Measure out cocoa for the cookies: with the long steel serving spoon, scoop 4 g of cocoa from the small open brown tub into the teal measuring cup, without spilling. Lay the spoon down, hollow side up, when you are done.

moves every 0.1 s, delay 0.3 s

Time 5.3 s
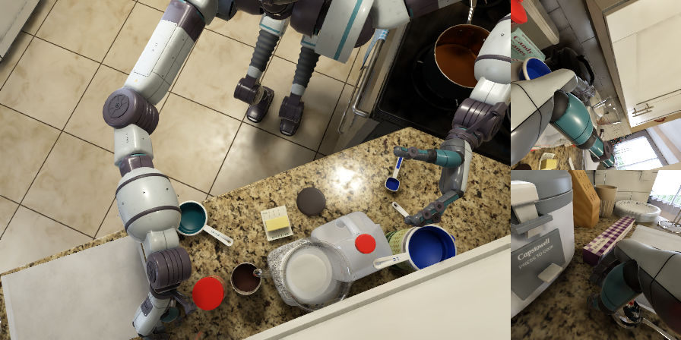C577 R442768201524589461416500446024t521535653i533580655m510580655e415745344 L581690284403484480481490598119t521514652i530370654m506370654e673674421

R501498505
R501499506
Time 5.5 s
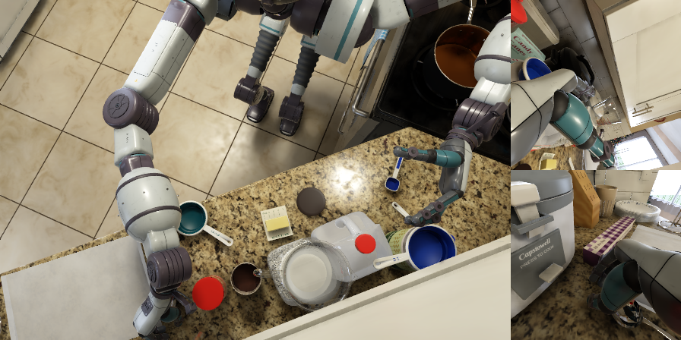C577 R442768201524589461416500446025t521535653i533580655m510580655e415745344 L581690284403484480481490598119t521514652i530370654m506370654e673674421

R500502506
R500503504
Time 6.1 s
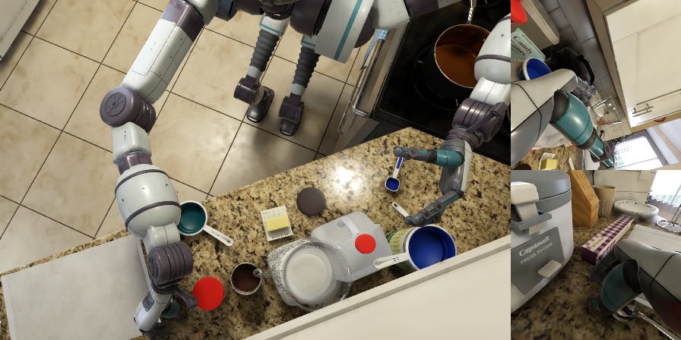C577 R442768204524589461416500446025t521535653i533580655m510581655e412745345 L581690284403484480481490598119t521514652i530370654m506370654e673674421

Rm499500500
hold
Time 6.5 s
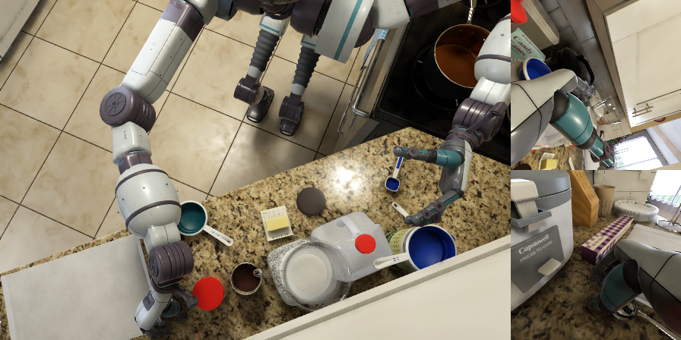C577 R443768204524589461416500446025t521535653i533580655m509581654e412746346 L581690284403484480481490598119t521514652i530370654m506370654e673674421

hold
R499498503
R498496507
R495496513
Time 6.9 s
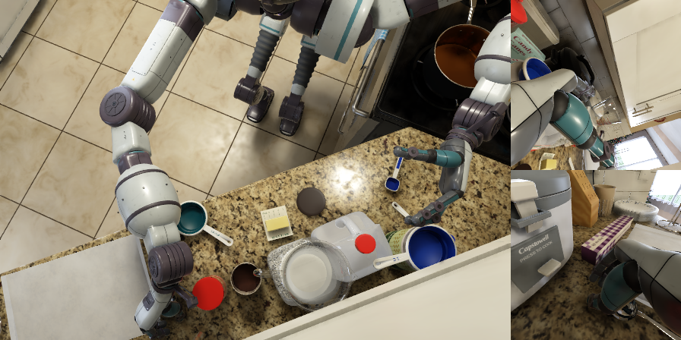C577 R442768204524589461416500446025t521535653i533580655m509581654e412746346 L581690284403484480481490598119t521514652i530370654m506370654e673674421

R494498518
R492500524
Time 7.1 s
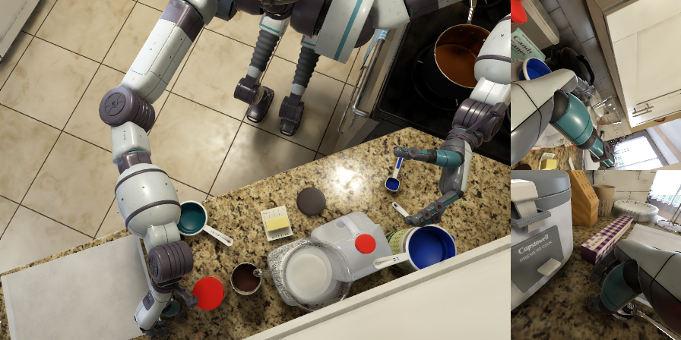C577 R442768205524589462416500446025t521535653i533580655m509581654e412746346 L581690284403484480481490598119t521514652i530370654m506370654e673674421

R492501528
R491501531
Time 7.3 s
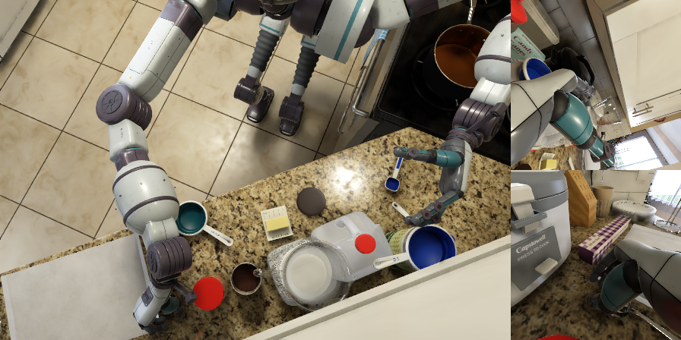C577 R441767208524589461416499446025t521535653i533580655m509581654e409746347 L581690284403484480481490598119t521514652i530370654m506370654e673674421

R490501532
R490500532t499501500
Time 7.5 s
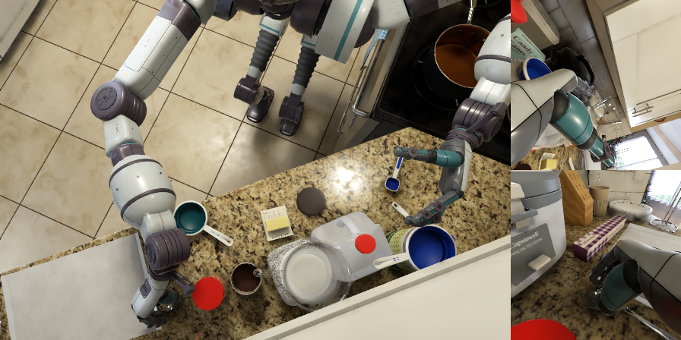C577 R440767213524589461416499446025t522535653i533580655m509581654e405747350 L581690284403484480481490598119t521514652i530370654m506370654e673674421

R490500532
R491500531
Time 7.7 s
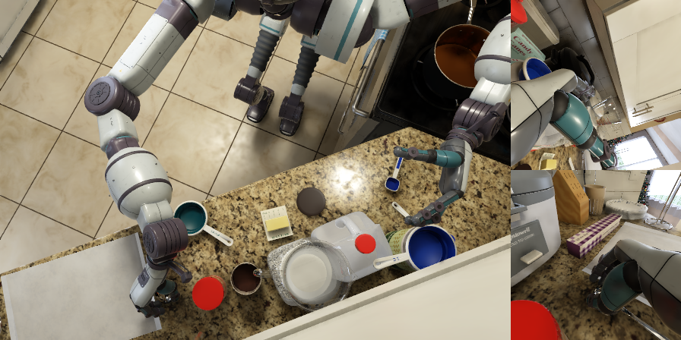C577 R438767219524589461416499446025t522535653i533580655m509581654e400748354 L581690284403484480481490598119t521514652i530370654m506370654e673674421

R491501529m501499500
R492501524
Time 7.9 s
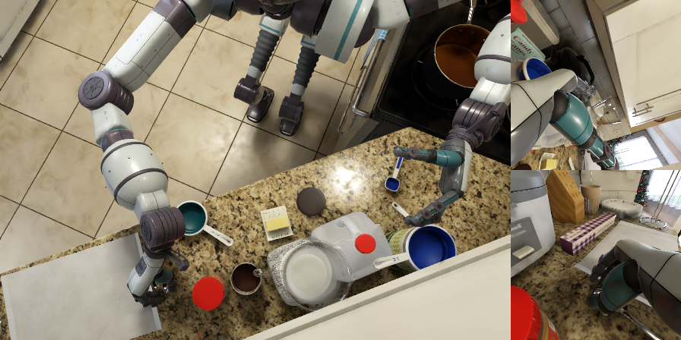C577 R436767225524589461416499446025t522536653i533580655m509581654e394749359 L581690284403484480481490598119t521514652i530370654m506370654e673674421

R494500519
R497500511m500499500
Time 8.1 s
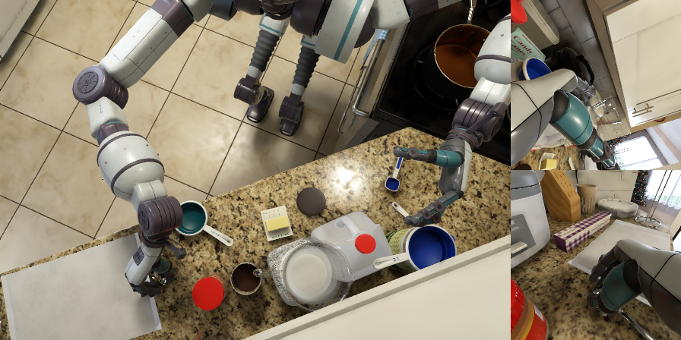C577 R435767232524589461416499446024t522536653i533580655m509581654e390750363 L581690284403484480481490598119t521514652i530370654m506370654e673674421

Rt499500499
hold
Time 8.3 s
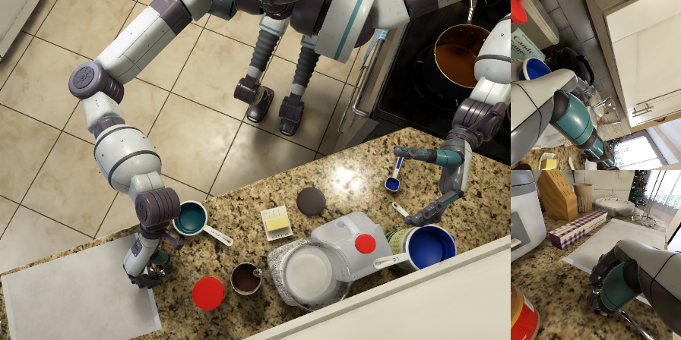C577 R433767236524589461416499446024t522536653i533580655m510581655e386751367 L581690284403484480481490598119t521514652i530370654m506370654e673674421

Rm499499500
hold
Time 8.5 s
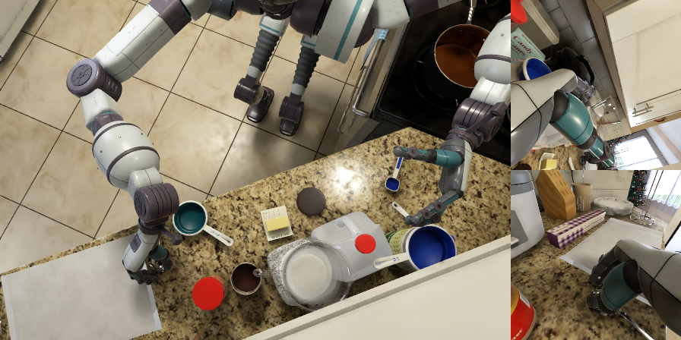C577 R433767238524589461416500446024t522536653i533580655m510581655e384751369 L581690284403484480481490598119t521514652i530370654m506370654e673674421

R499500502
R499500505
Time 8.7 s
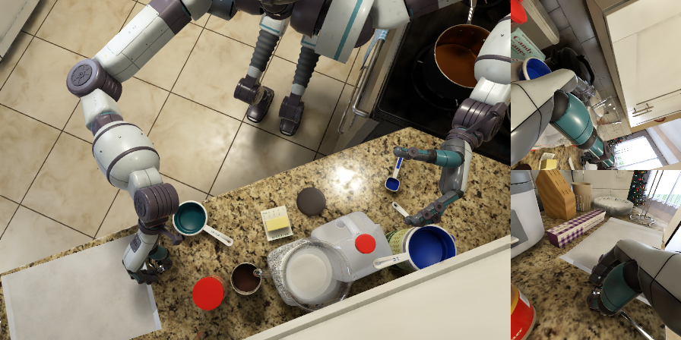C577 R433767238524589461416500446024t522536653i533580655m510581655e384751369 L581690284403484480481490598119t521514652i530370654m506370654e673674421

R498500507
R498500508t499500501
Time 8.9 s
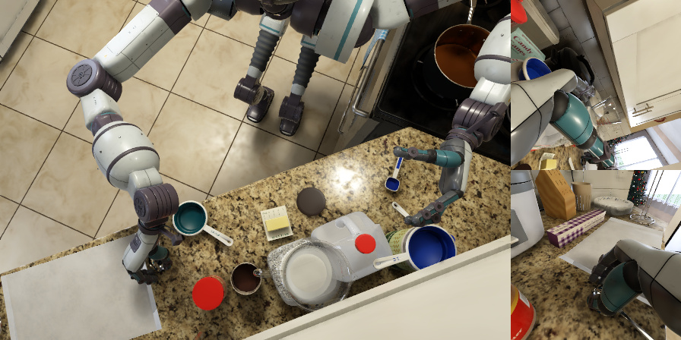C577 R433767238524589462416500446024t522535653i533580655m509580655e384751369 L580690284403484480481490598119t521514652i530370654m506370654e673674421

R499500506m500499499
hold
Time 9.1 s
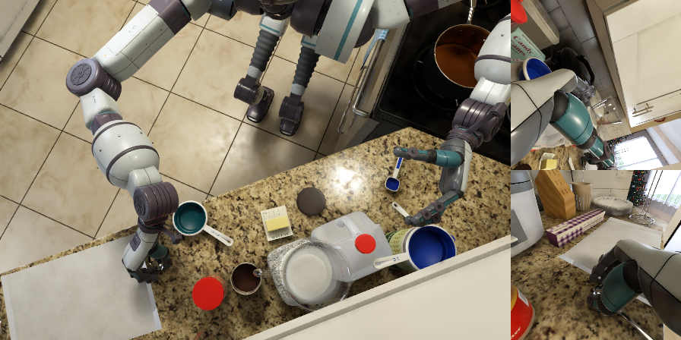C577 R432767240524589462416500446024t522535653i533580655m509580655e384751370 L581690284403484480481490598119t521514652i530370654m506370654e673674421

hold
Rt499501500
